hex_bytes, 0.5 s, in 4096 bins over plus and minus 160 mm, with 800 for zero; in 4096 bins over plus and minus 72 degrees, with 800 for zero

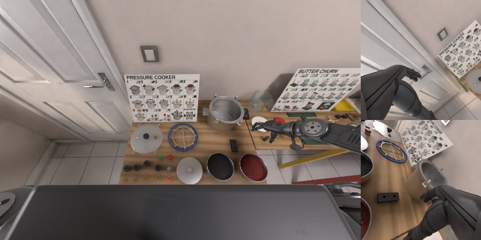R 406 547 254, 4 100 0, -65 3 76, 81, tips 13 -7 104, 20 86 105, 5 86 105, -8 34 56, -18 33 50. L -442 151 183, 0 100 0, 0 0 -100, 81, tips 13 11 103, 20 -89 104, 5 -90 105, -9 -33 56, -18 -32 51. Base. Head 0 58. Camera 695, 0 85 53, 100 0 0

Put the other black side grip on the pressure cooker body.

9148B893B8287A79B20098008008008008008008008008008008008008008008008007FC801800800800000800800800800800800800800800800800800800800800800800800800800
